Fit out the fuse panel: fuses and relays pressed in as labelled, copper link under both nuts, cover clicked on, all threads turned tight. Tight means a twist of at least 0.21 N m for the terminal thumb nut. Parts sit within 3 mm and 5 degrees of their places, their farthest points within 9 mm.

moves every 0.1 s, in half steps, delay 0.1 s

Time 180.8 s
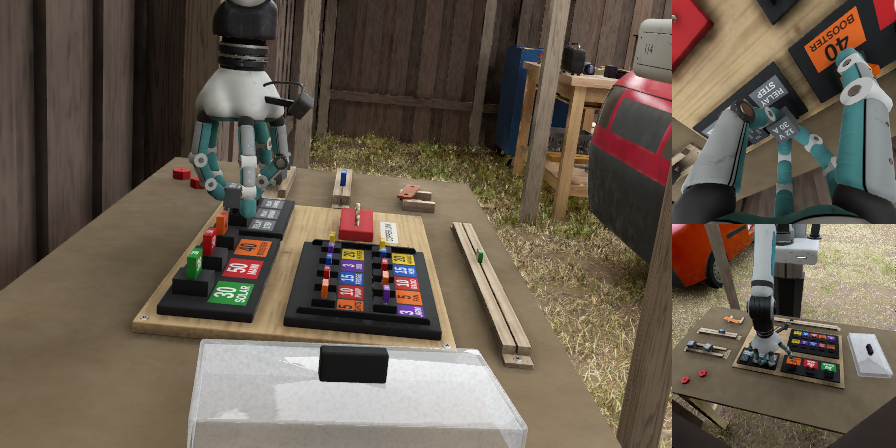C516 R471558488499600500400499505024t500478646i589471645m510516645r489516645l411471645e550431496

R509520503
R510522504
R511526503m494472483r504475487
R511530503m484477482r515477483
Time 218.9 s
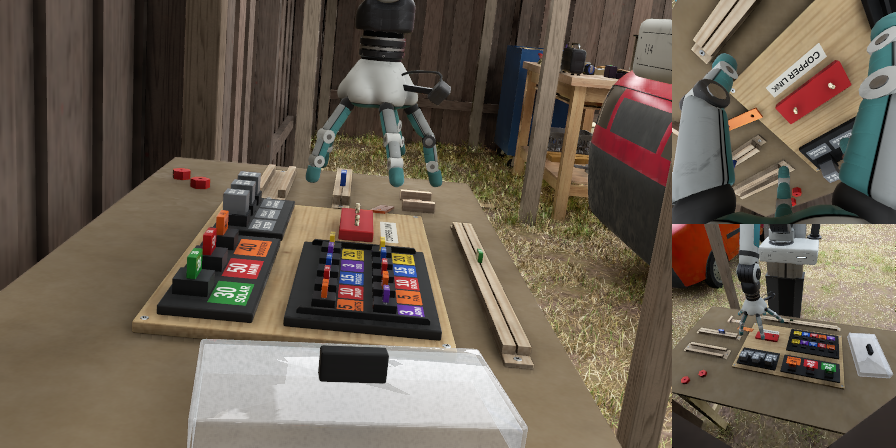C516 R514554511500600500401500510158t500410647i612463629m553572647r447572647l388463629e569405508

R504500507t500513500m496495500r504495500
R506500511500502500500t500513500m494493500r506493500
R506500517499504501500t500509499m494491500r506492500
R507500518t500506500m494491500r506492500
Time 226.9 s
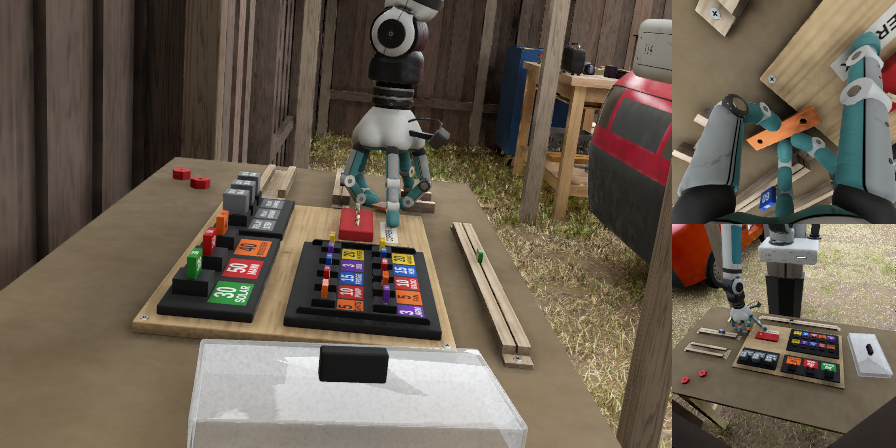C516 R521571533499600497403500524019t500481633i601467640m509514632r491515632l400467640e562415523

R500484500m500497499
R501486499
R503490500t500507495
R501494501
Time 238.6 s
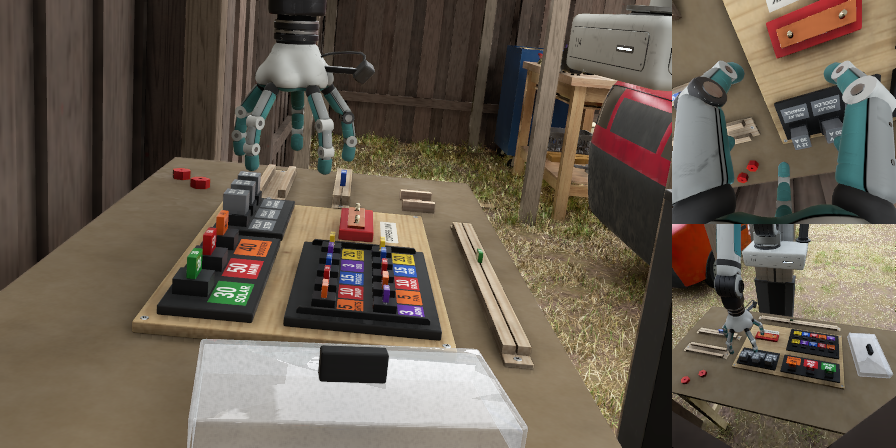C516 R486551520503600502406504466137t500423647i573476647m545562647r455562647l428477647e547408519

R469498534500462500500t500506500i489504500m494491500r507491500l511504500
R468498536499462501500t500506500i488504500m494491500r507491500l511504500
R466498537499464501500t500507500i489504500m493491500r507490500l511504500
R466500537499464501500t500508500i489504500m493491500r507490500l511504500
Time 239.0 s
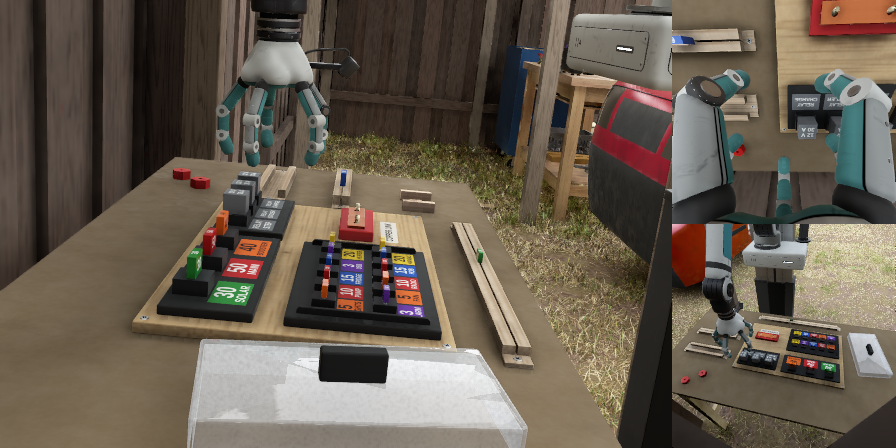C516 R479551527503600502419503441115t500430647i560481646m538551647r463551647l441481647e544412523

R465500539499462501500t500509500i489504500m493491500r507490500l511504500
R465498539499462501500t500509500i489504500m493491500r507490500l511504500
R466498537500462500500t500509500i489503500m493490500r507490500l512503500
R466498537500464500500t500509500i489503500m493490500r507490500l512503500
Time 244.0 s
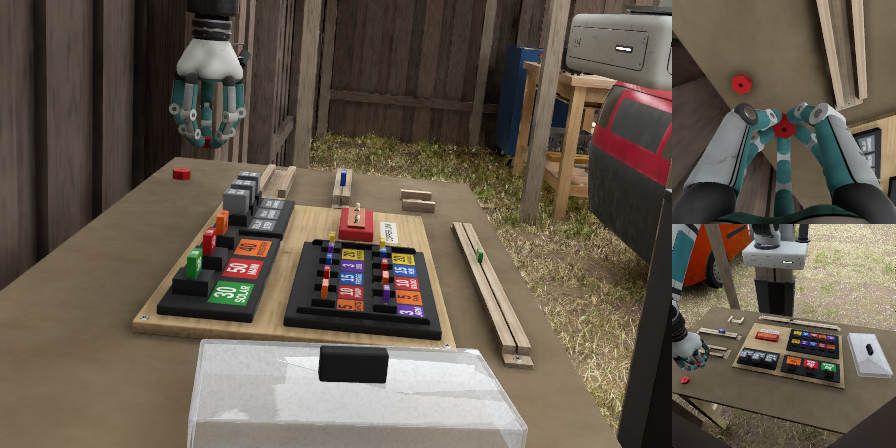C516 R455552552500600500525500403024t500481646i519494646m512517647r488516646l482494646e535427535

R557490456500464500500t500511495
R562498454500464500500i486505492m490486491r509488492l514505492
R562498454500464500500t500511494i485505492r510488492l515505492
R562498454500464500500i485506491
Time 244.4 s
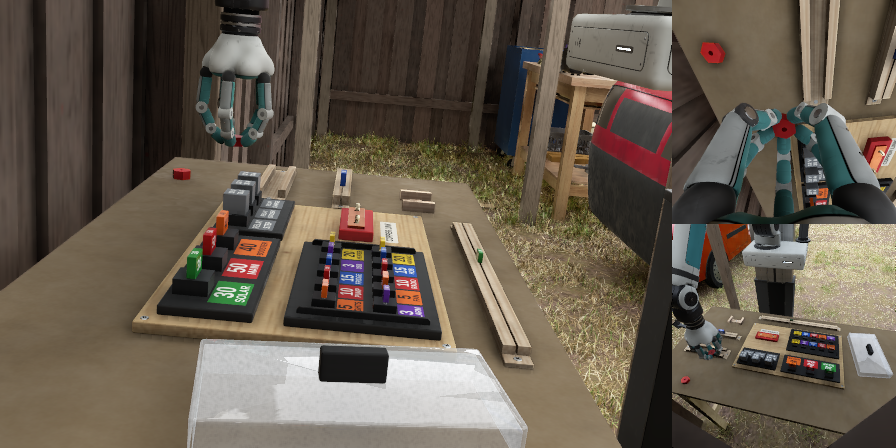C516 R467551542499600500550501413024t500482647i519494646m512517647r488516646l482495646e540417530

R562498454499464499500m489485491l515505491
R562498454499464499500t500512494i484506491r510487491l516505491
R562498454500464500500m489485490
R562498454500464500500m489484490r511487491
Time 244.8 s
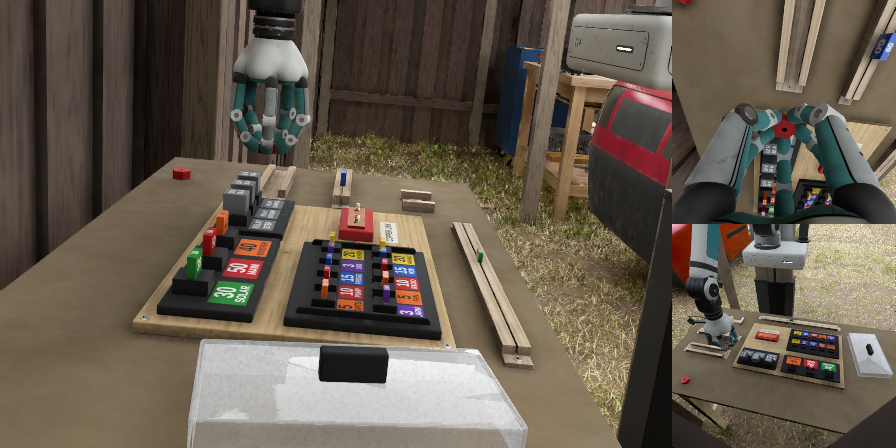C516 R480551532499600500571501430023t500482646i519494646m512517647r488516646l482495646e546410525

R562500454500464500500i483506490m488484489l517505490
R562500454500464500500t500512493r511486490
R562498454500464500500
R560498455499464499500
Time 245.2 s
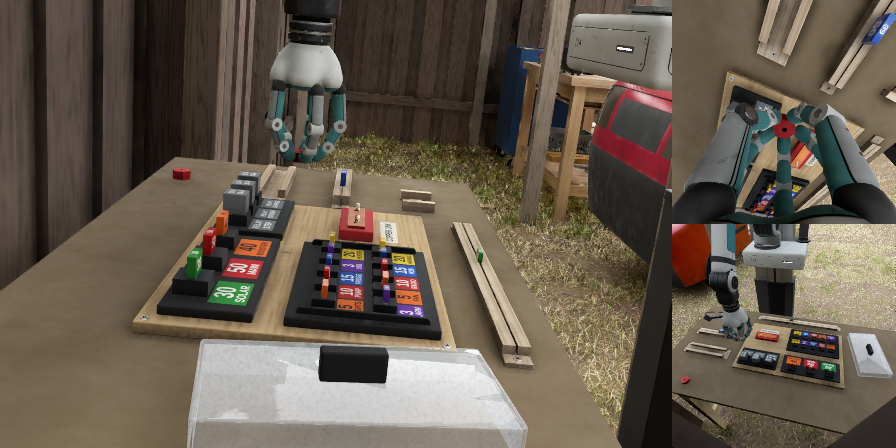C516 R493551521499600500587501451023t500482646i519494646m512517647r488516646l482495646e551404520

R562498457499464499500
R560500455500464500500
R559504457500466500500
R551516465499468499500
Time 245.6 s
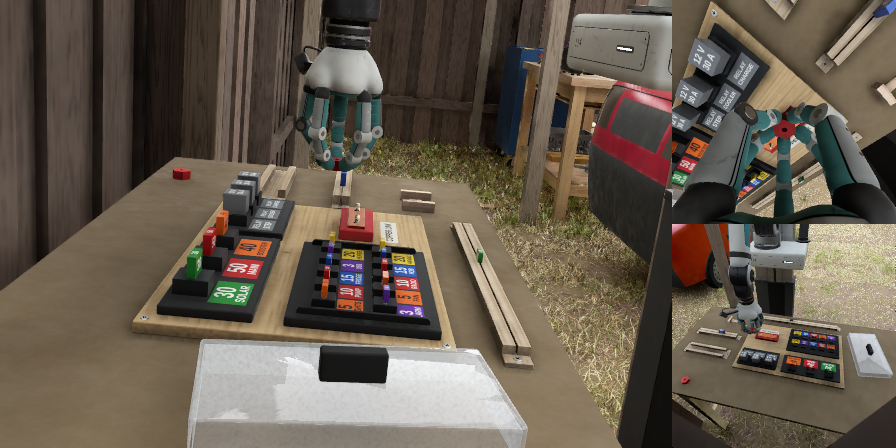C516 R505551512499600500597501476023t500482646i519494646m512517647r488516646l482495646e556400515

R536526474499472499500
R521532487500484500500
R508530497
R504522501
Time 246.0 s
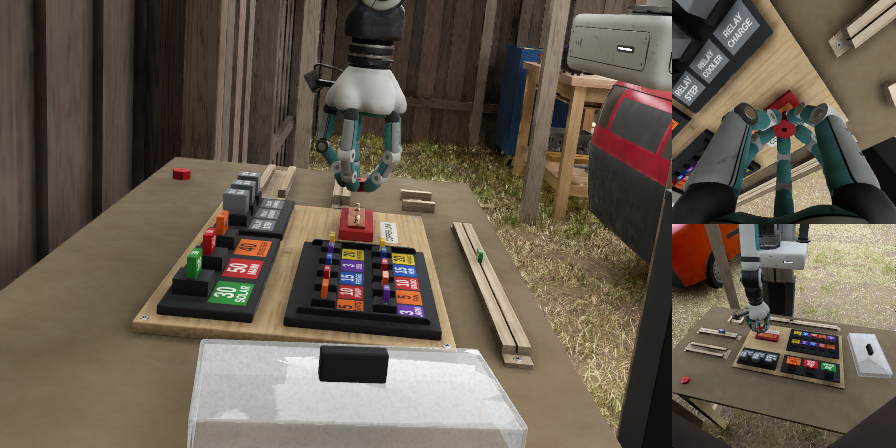C516 R510558508500600500599500489023t500482646i519494646m512517647r488516646l483495646e553402513

R501510501
R501504501
hold
hold
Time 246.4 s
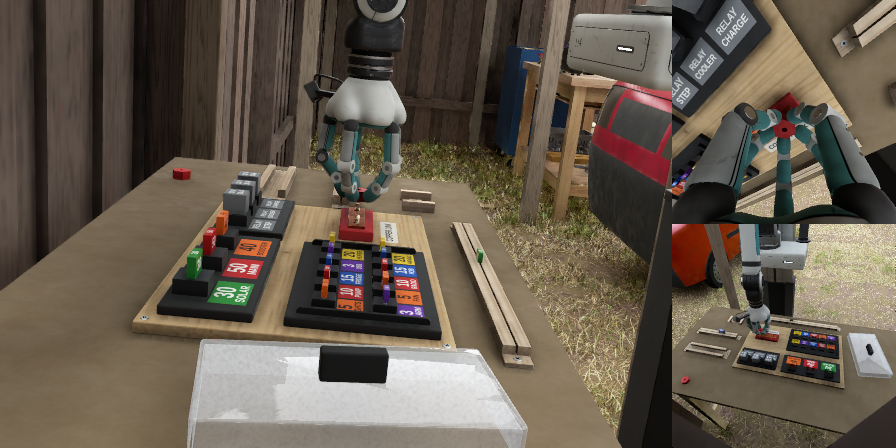C516 R510560508499600500599501488023t500482646i519494646m512517647r488516646l483495646e552404513

hold
hold
Rt500512494i483507490m489483489r512487490
hold
R503500503
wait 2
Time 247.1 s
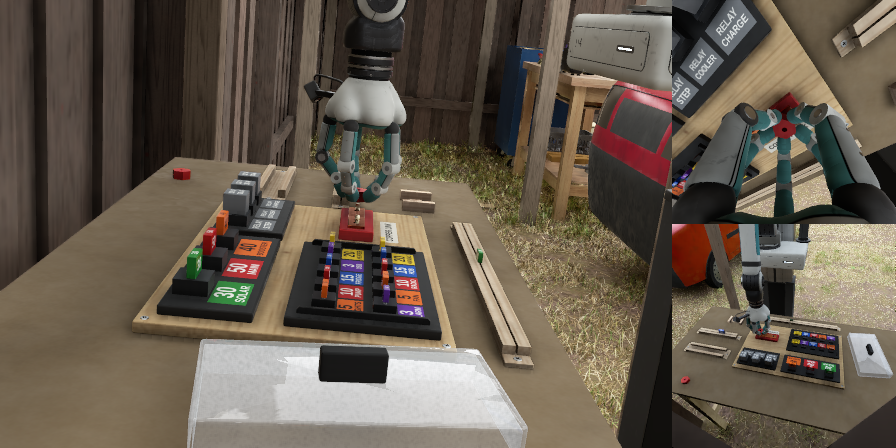C516 R510560508499600500599501488023t500482646i519494646m513517647r489516646l483495646e552404513

R501500501
R501502501
R500504503
R500504503
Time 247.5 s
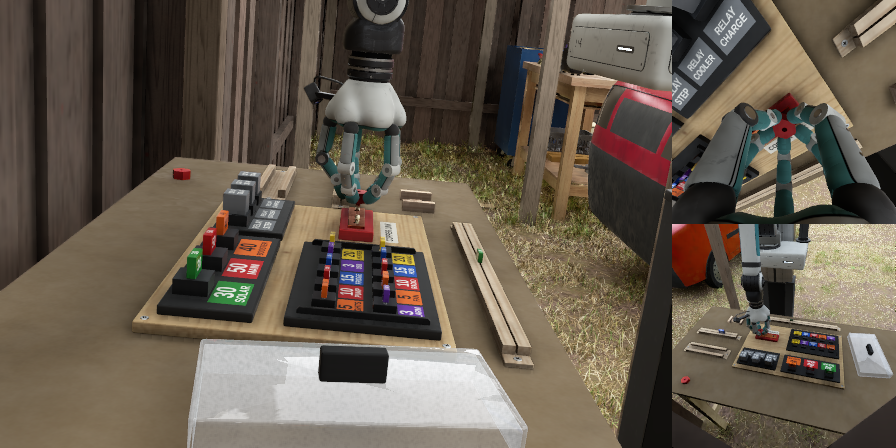C516 R510560508499600500599501488023t500482646i519494646m513517647r489516646l483495646e551404513

R503504503
R504504501
R504506501
R503508503
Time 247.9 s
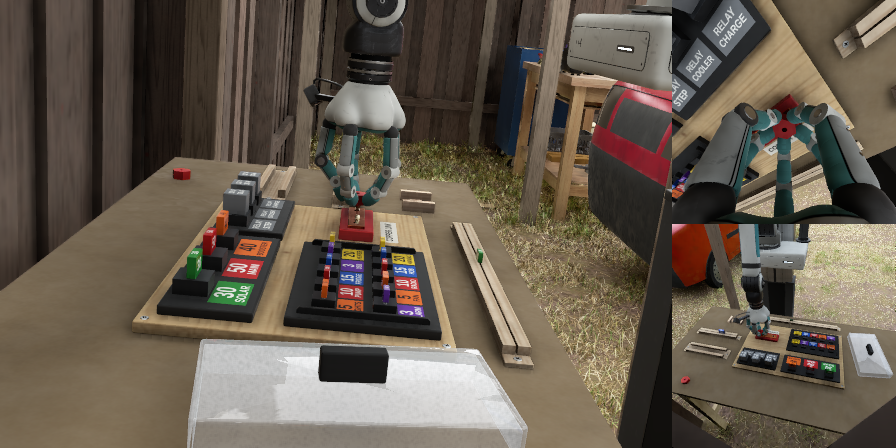C516 R510561508499600500599501488023t500482646i519494646m513517646r489516646l483495646e551405513

R503510503
R503512503499500499500
hold
Rt500513493i483506490m488485490r510486491
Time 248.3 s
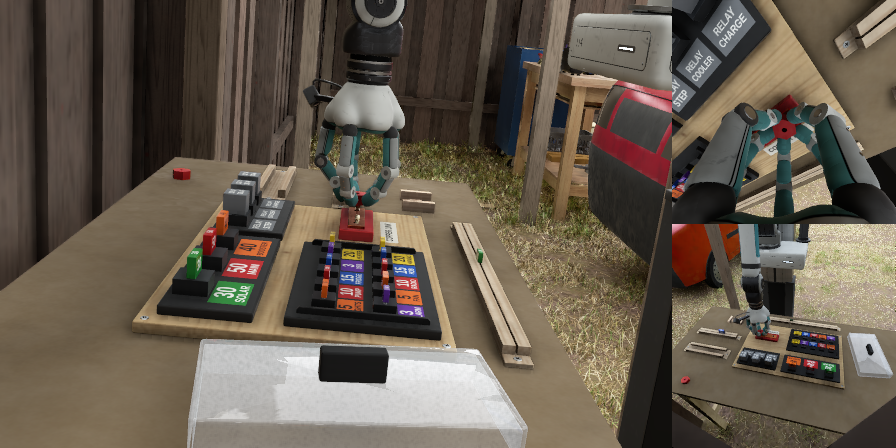C516 R510561508500600500599500488023t500482646i519494646m513516646r489516646l483495646e550405513

R504512501
hold
R504510501
R504504501
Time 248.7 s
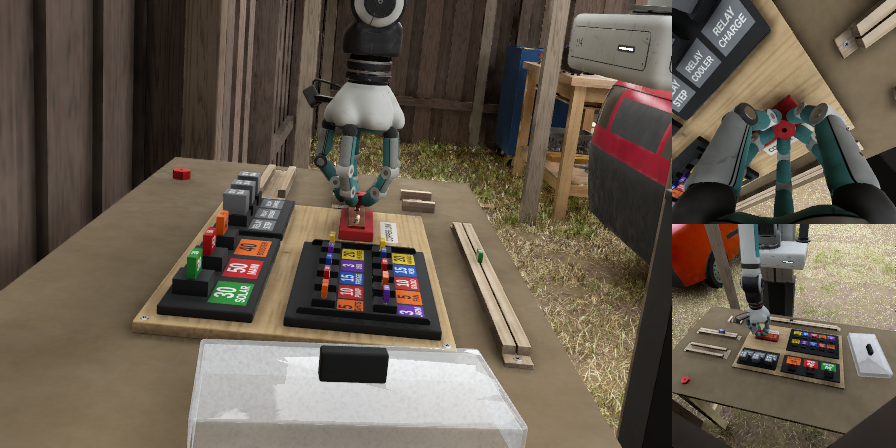C516 R510561508500600500599500488023t500482646i518494646m512517646r488515646l483495646e550405513

R504498501
R504494501
R503490503
hold
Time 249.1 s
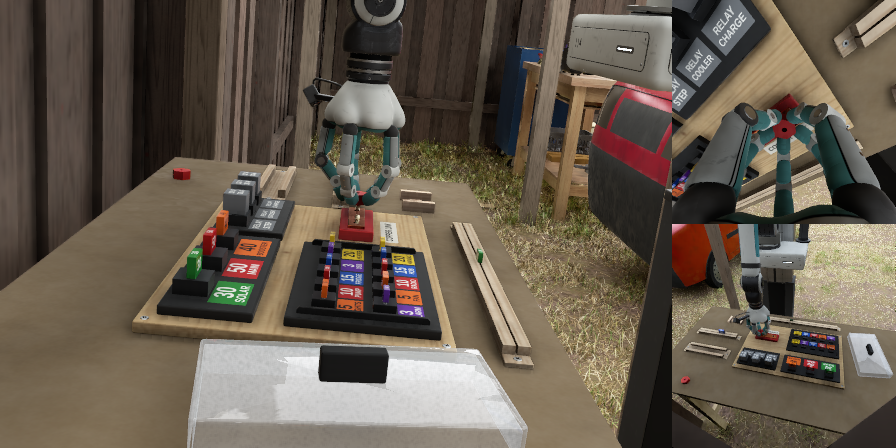C516 R510560508500600500599500488023t500482646i518494646m512517646r488515646l483495646e551404513

R501494501
hold
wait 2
R503500503
R503504503500498500500
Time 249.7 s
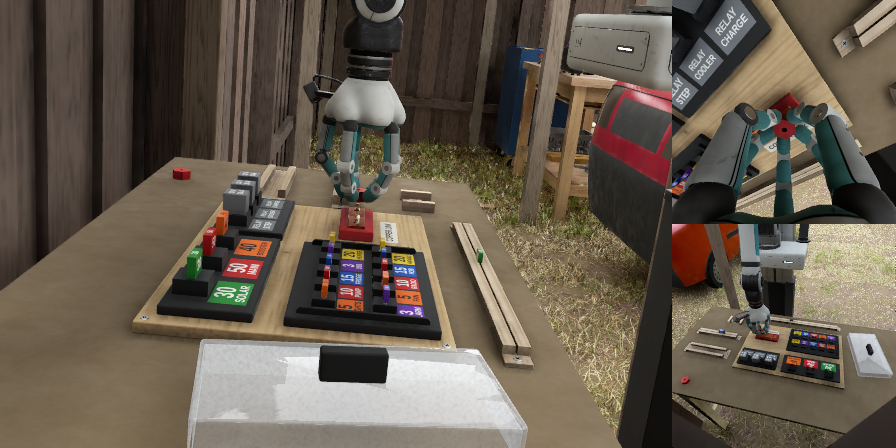C516 R510560508500600500599500488023t500482646i518494646m512517646r488515646l483495646e552404513

R501506501
R501504501
R501504501
R503504503
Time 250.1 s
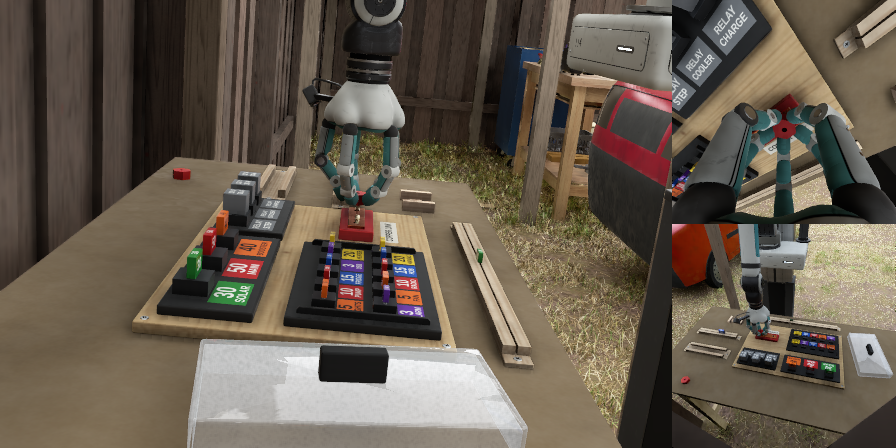C516 R510561508500600500599500489023t500482646i518494646m512517646r488515646l483495646e551405513

R503504503
R503508503
R503510503
R503512503i483505491m489484490r512486490l517506490
hold
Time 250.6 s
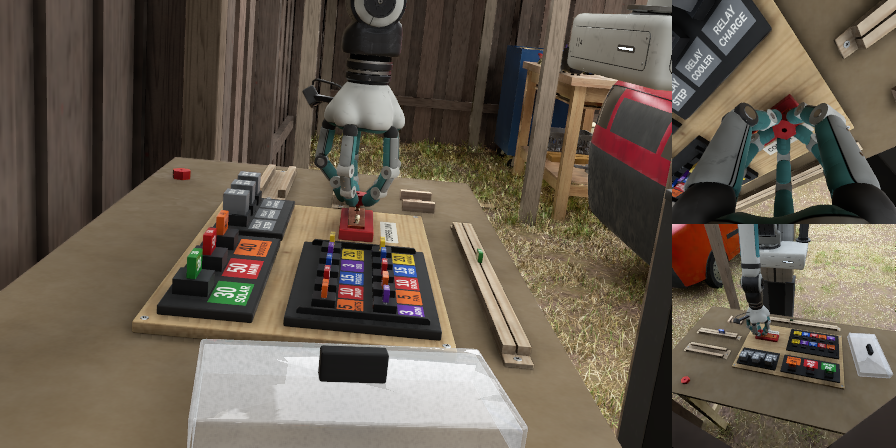C516 R510561508500600500599500489023t500482646i518494646m512517646r488515646l483495646e550405513

hold
R503504503
R503498503
R503494503
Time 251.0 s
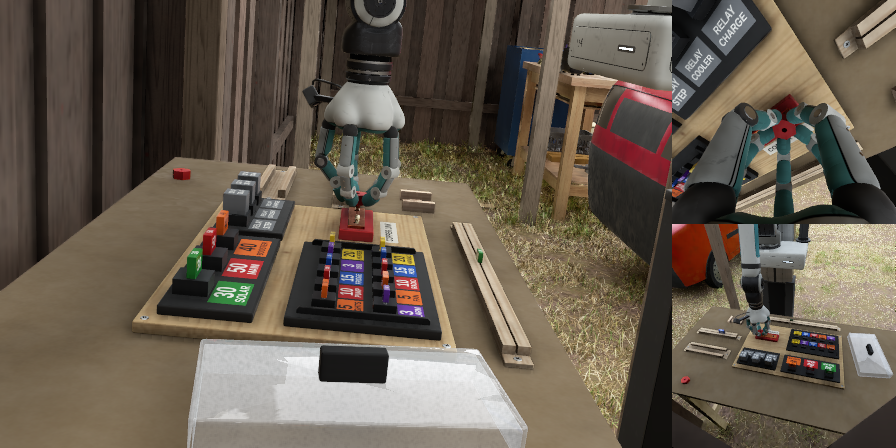C516 R510561508500600500599500489023t500482646i519494646m513517646r488515646l483495646e551405513

R503490503
Ri482506490m488484490r510485491
R501494501
R501496501
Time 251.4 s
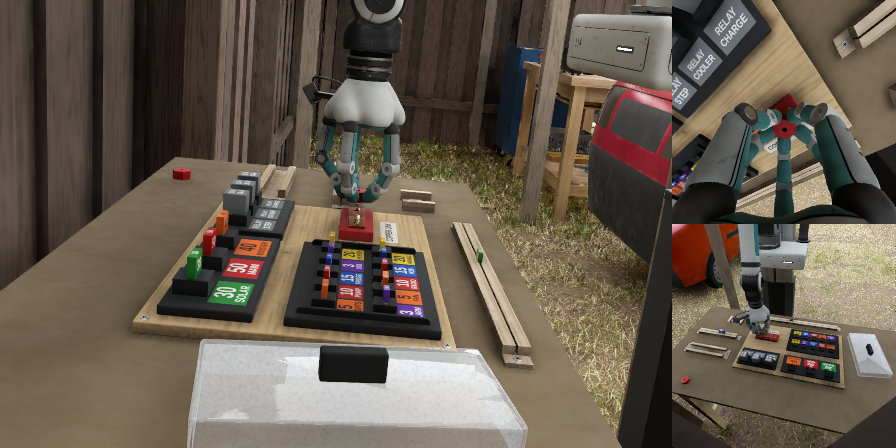C516 R510560508500600500599500489023t500482646i519494646m513517647r488516646l483495646e551404513

hold
hold
hold
R501502501
R501504501
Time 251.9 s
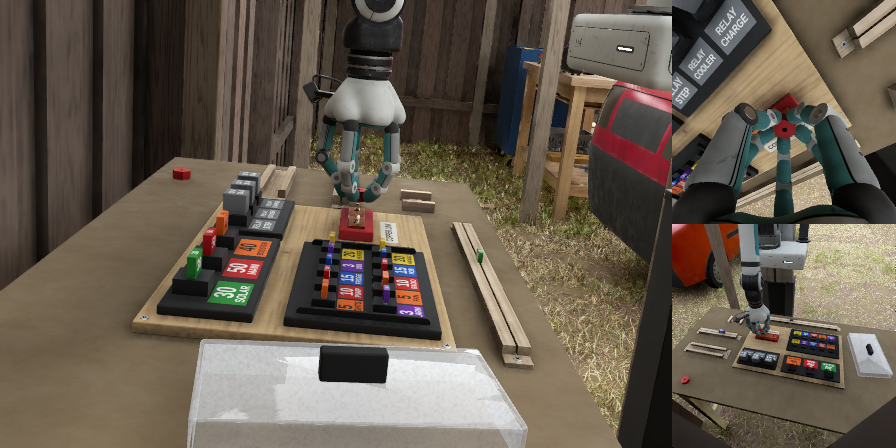C516 R510560508500600500599500489023t500482646i519494646m513517647r488516646l483495646e551404513

R501504501
R501504501
R501504501
R503504503500502500500
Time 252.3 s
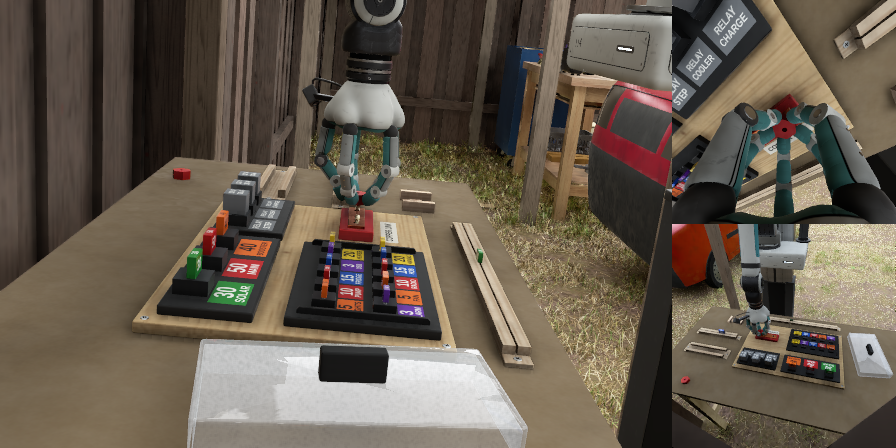C516 R510561508500600500599500489023t500482646i519494646m513517647r488516646l483495646e551405513

R503506503t500512494i483506490m488484489r511485490l517504490
R503508503
R503510503
R503512503
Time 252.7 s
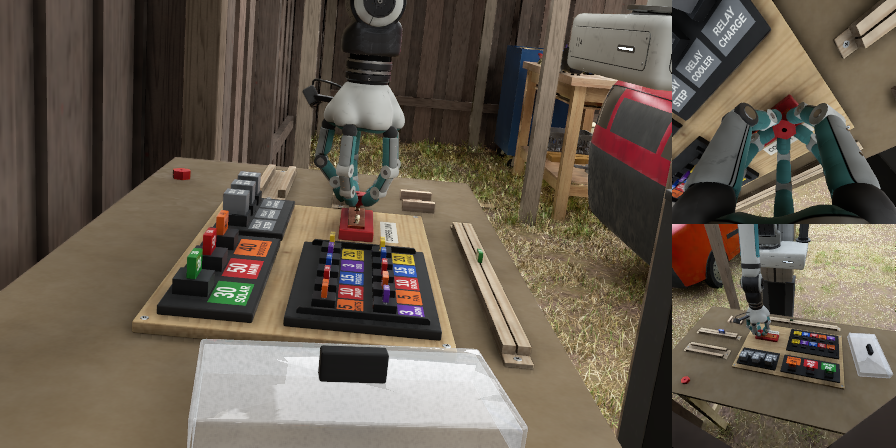C516 R510561508500600500599500489023t500482646i518494646m512517646r488515646l483494646e550405513

hold
hold
R504504501
R504496501
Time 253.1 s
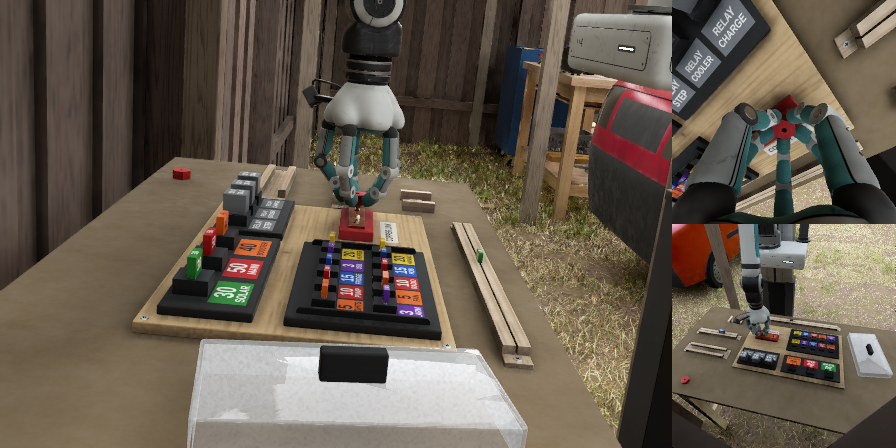C516 R510561508500600500599500489023t500482646i518494646m512517646r488515646l483494646e550405513

R503494503
R503490503
Rt500513493m489485490r511486490l517506490
R501494501
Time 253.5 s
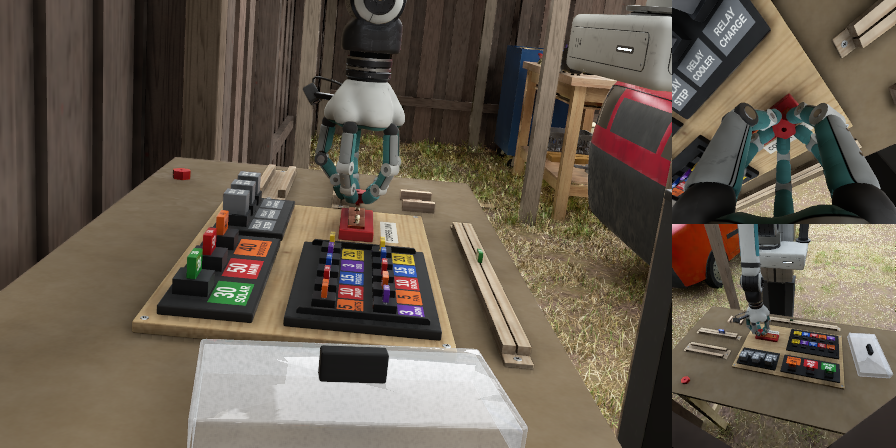C516 R510560508500600500599500488023t500481646i518494646m512517646r488515646l483494646e551404513

hold
hold
hold
R504500501
R504504501
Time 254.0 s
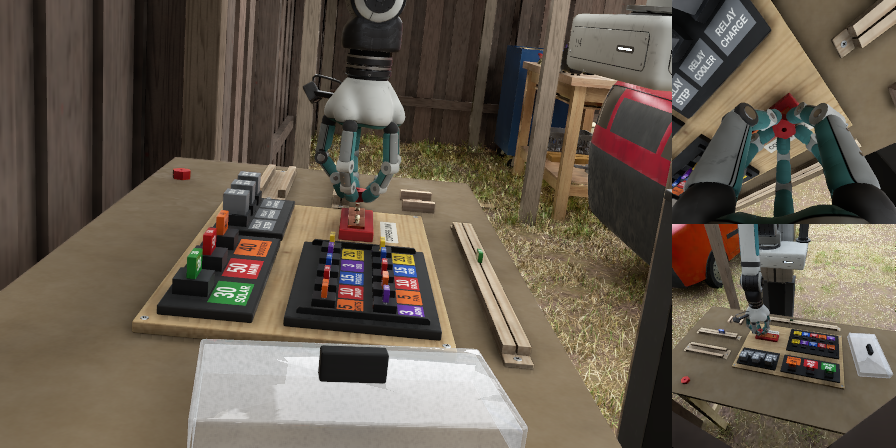C516 R510560508500600500599500488023t500481646i518494646m512517646r488515646l483494646e552404513

R504504501
R501504501
R501504501
R503504503
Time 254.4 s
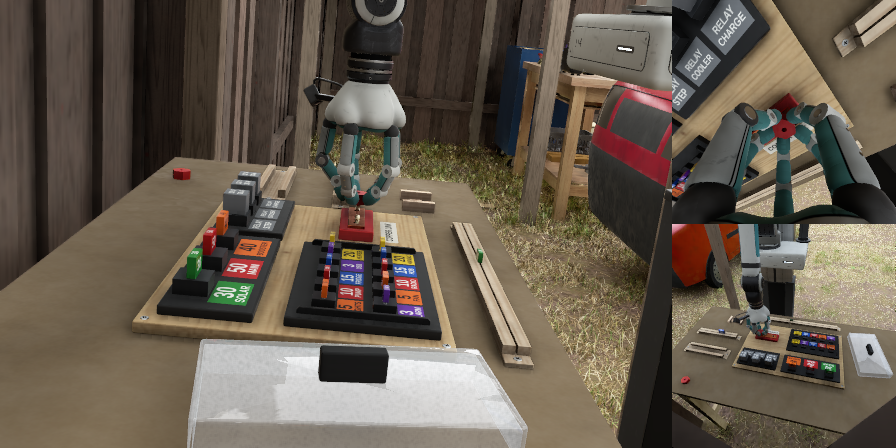C516 R510561508500600500599500488023t500482646i518494646m512517646r488515646l483494646e551405513

R503504503
R503506503
R501506501
R501504501
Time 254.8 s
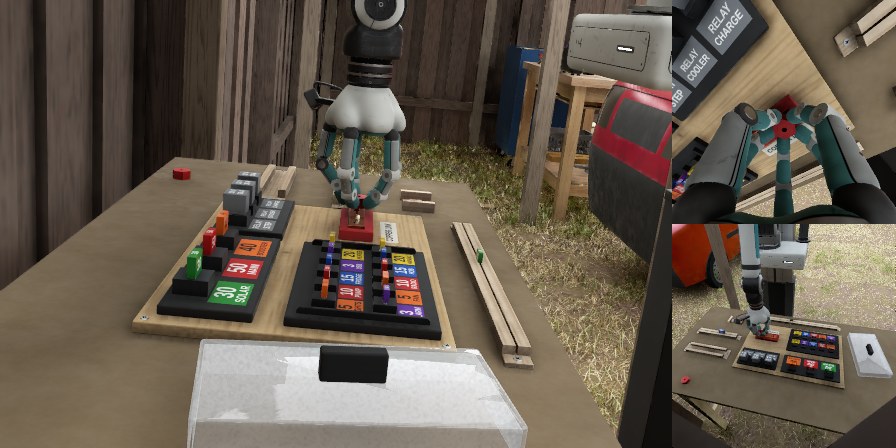C516 R511562508500600500599500488023t500482646i518494646m512517646r488515646l482495646e550406513

hold
hold
R501500501500544500500
R501500501500588500500
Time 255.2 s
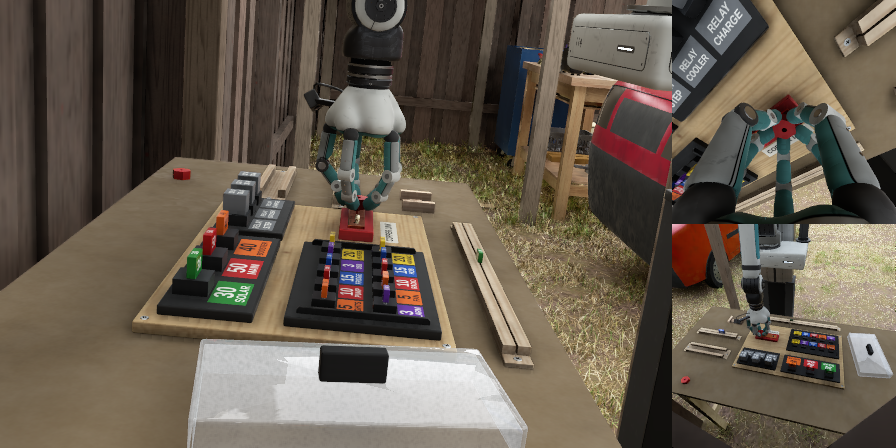C516 R511562508500600500597500477023t500482646i518494646m513517646r488515646l482495646e550406512

R501500501499606501500
R501500501499608501500
R501500501500610500500
R501500501500610500500
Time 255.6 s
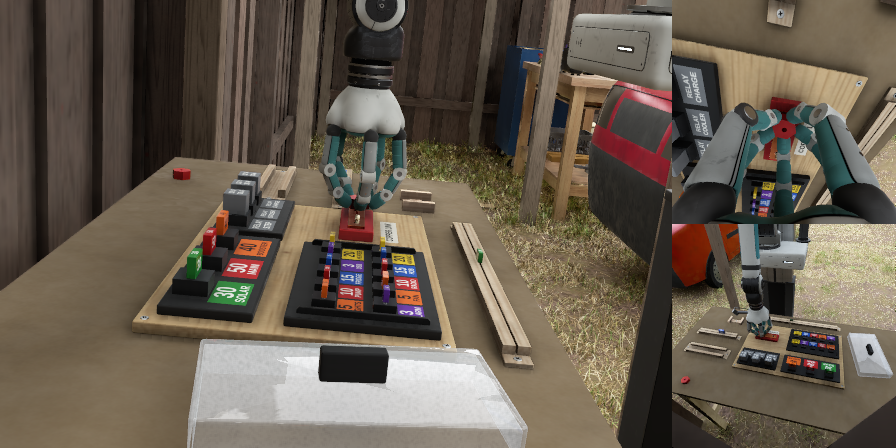C516 R511562508500600500553500415023t500482646i518494646m513517646r488515646l482495646e550406513

R501500501500610500500
R501500501500610500500
R501500501500610500500
R503500500499608501500
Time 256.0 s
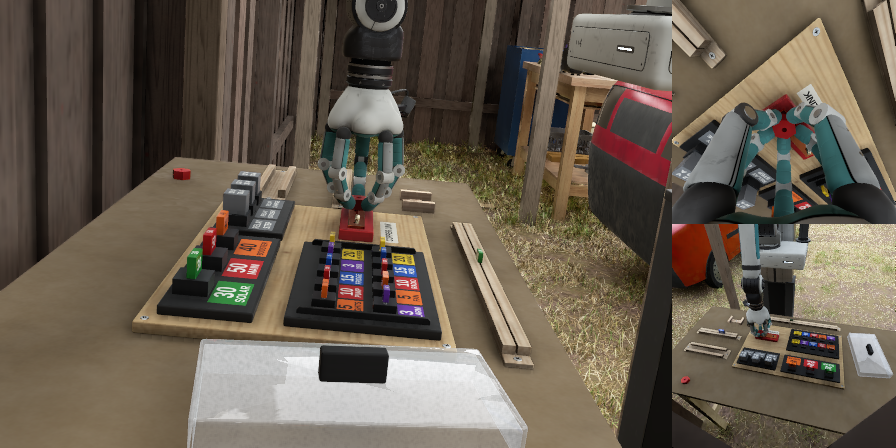C516 R511562508500600500476500403023t500482646i518494646m513517646r488515646l482495646e550406512

R503500500499608501500
R501500501500610500500
R500500500500610500500
R500500500500610500500
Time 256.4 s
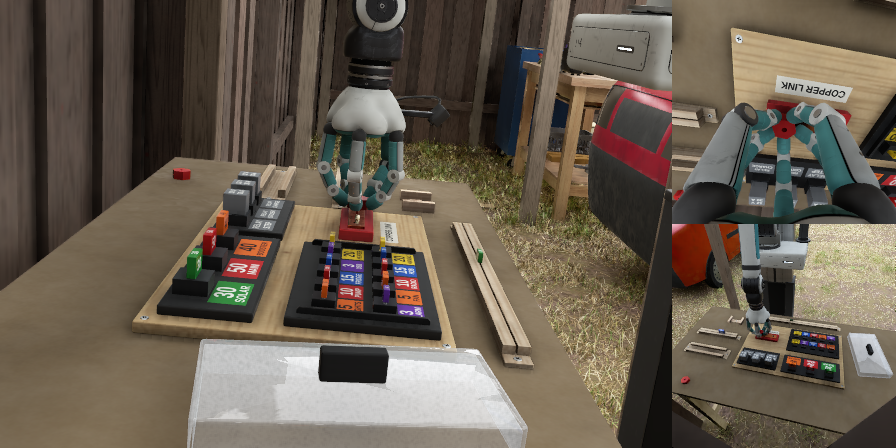C516 R511562508500600500414500449023t500482646i518494646m512517646r488515646l482494646e550406512

R500500500499610501500
R500500500499610501500
R500500500500610500500
R500500500500608500500
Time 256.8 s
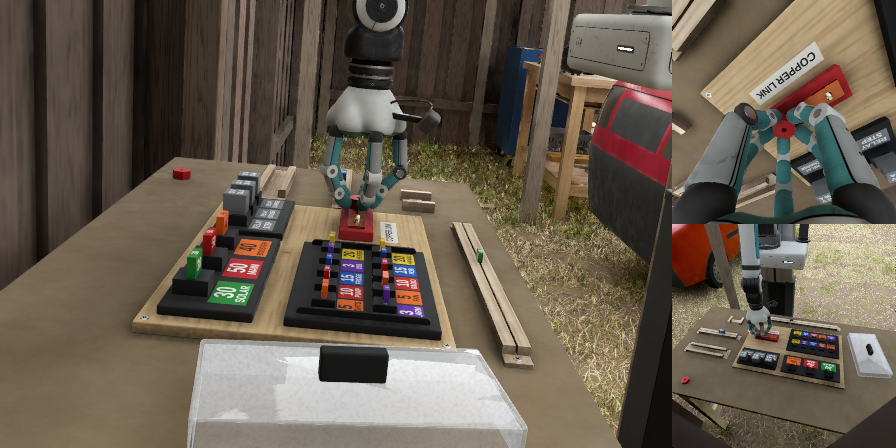C516 R511562508500600500403500526023t500482646i518494646m512517646r488515646l482494646e550406512

R500500500499608501500
R500500500500610503500
R500500500500610500500
R500500500500610500500
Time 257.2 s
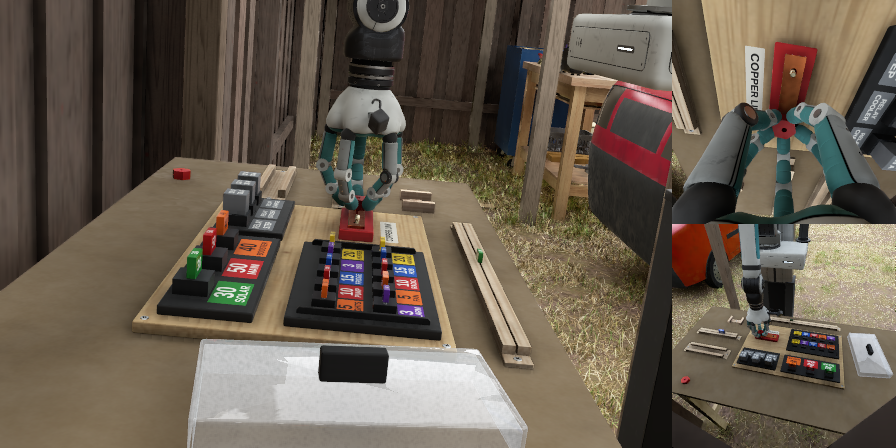C516 R511562508500600500450500587023t500482646i518494646m512517646r488515646l482495646e550406512

R500500500500610500500
R501500501499610501500
R501500501499610501500m488484490l518504490
R501500501500608500500
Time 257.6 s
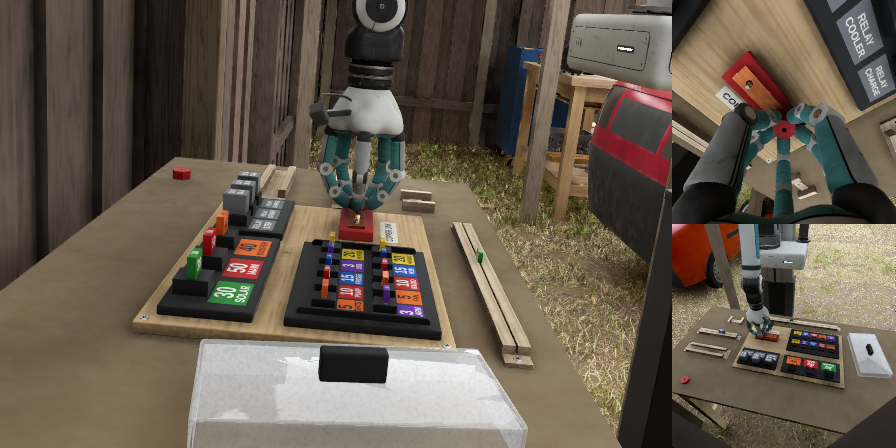C516 R511562508500600500527500596023t500482646i518494646m512517646r488515646l482495646e550406513

R501500501500608500500
R501500501500610500500
R501500501500610500500
R501500501500582500500
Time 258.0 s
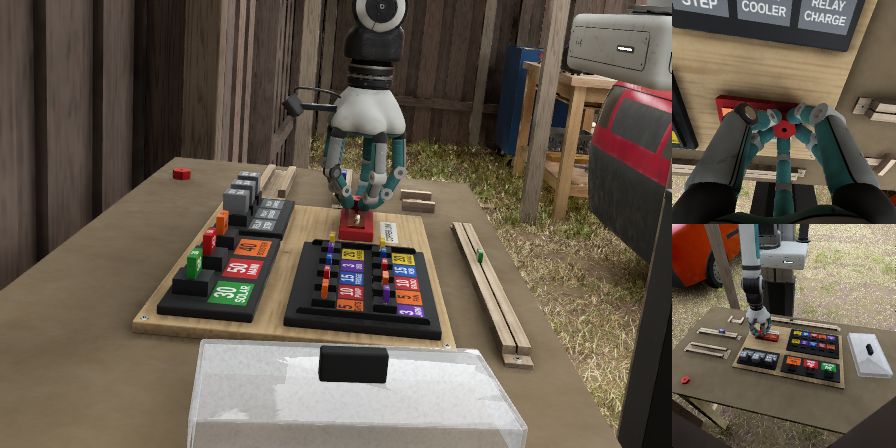C516 R511562508500600500588500548023t500482646i518494646m512517646r488515646l483494646e550406512

R501500501500540500500
hold
hold
Rt500512494i484506491m489485490r511486491l517505491
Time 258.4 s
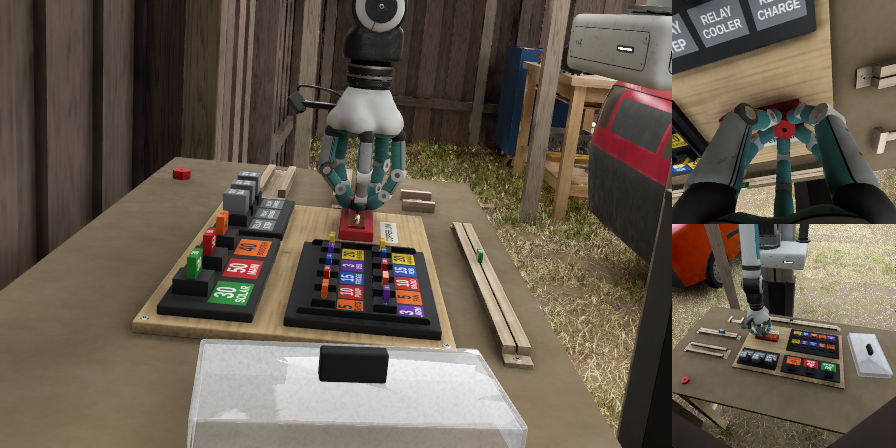C516 R511562508500600500595500532023t500482646i518494646m512517646r488515646l483494646e550406512

R501500501499498501500t500506497i492503496m494492496r505493496l508502496
Rt500499500i499500500m500499500r500499500l501500500
R501500501500498500500i501500500m500501500r500501500l499500500
R501500501500496500500t500499500m500501500r500501500
R501500501500496500500i501500499m500501499r500501499l499500499
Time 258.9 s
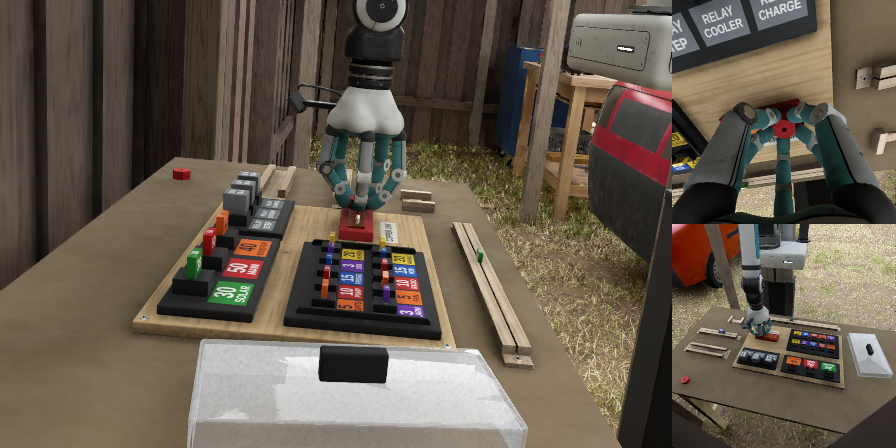C516 R511562508500600500594500534027t500480646i520493647m513518647r487517647l481494647e550406512

R501500501500488500500t500499499m501501499r499501499
R501498501500454500500t500494500i505498500m503504500r497504500l494498500
R501498501500416500500i505498500m504504500r497505500l494498500
R503498503500396500500m502503500r497506500
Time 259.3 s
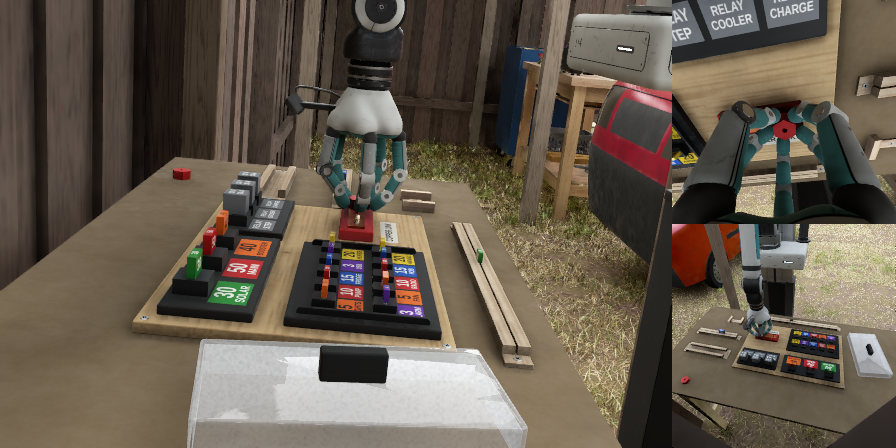C516 R511563508500600500584500555032t500477646i522493646m515521646r485519646l478493646e550406512

R503498503500392500500m501500500r500502500
R501498501499392501500t500499500m499499500
R501498501499394501500
R501498501500394500500
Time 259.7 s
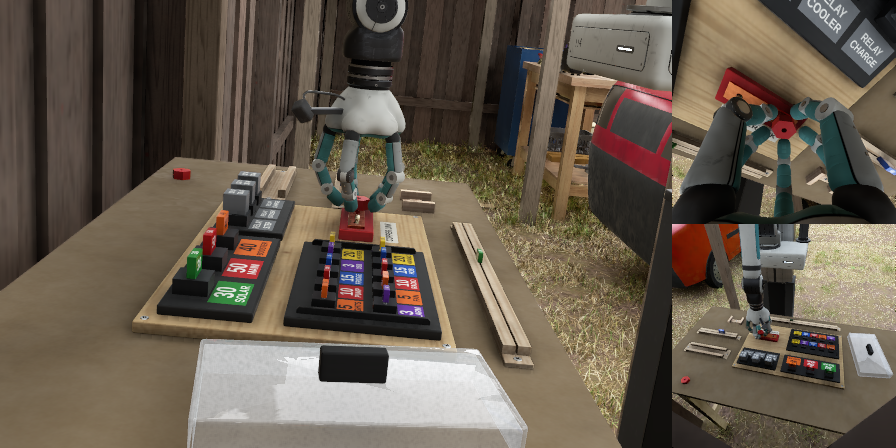C516 R511563508500600500520500598038t500474646i525492646m516522647r484522646l475492646e550406512

R501498501500392500500
R501498501500392500500
R503498503500394500500
R503498503500394500500
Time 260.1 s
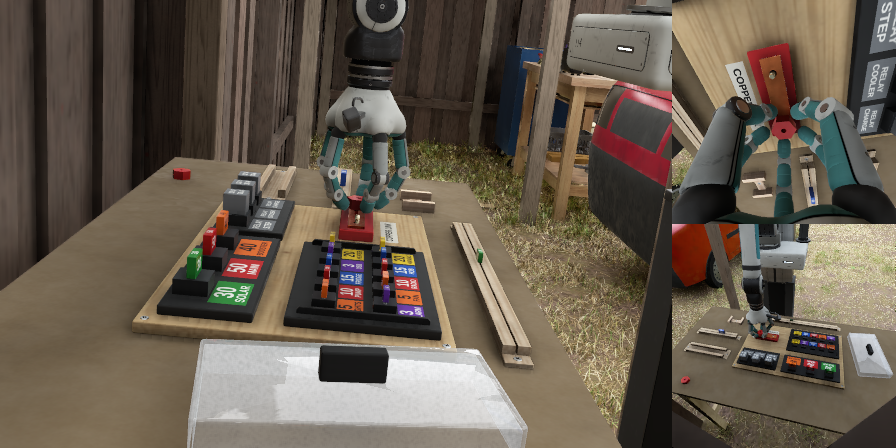C516 R511562508500600500445500583037t500473646i525492646m516521646r484522646l474492646e550406512

R501498501500392500500
R501498501500392500500
R501498501500392500500
R501498501500392500500
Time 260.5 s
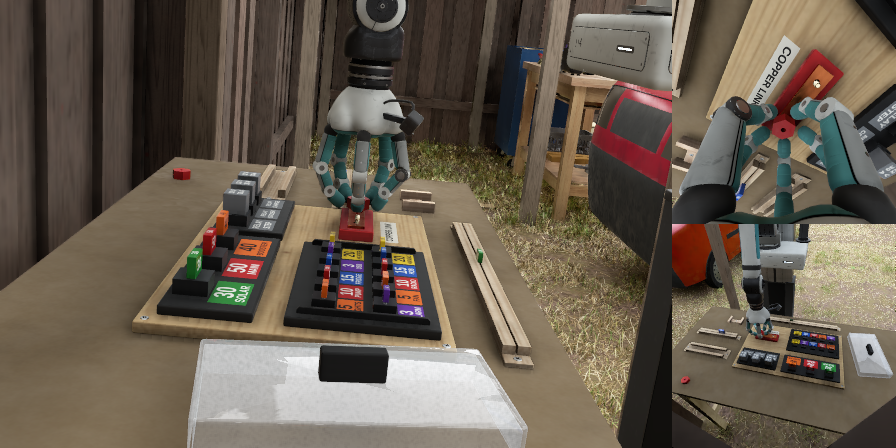C516 R511562508500600500402500519037t500473646i525492646m516521646r484522646l474492646e550406512

R501498501500394500500
R501498501500394500500
R503498503500392500500
R503498503500392500500
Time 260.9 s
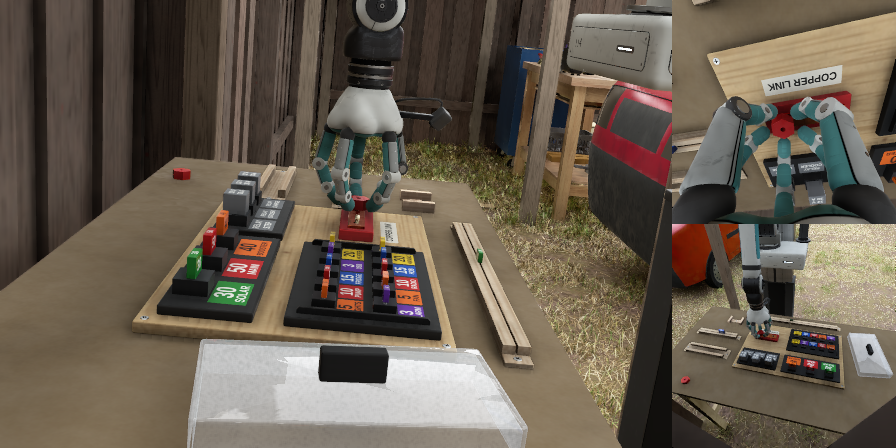C516 R511562508500600500417500444037t500473646i525492646m516521646r484522646l474492646e550406512

R501500501500394500500
R501500501500394500500
R501498501500392500500
R501498501500392500500
